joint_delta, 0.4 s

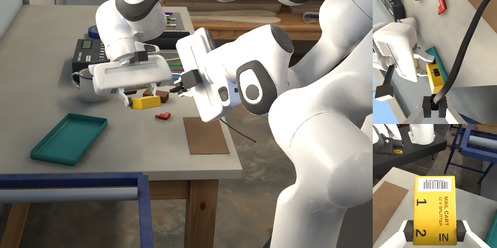R joints 19 59 21 61 31 88 58, 574 130 117, -68 44 -58, 53 85 2, 50. L joints -46 -36 99 161 44 -18 94, 462 120 175, 80 3 -59, -58 26 -77, 9. Camera -116 1102 684, 44 -77 -47, -86 -52 4

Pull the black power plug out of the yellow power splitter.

R568494445524394412464490 L681441290562568722477491
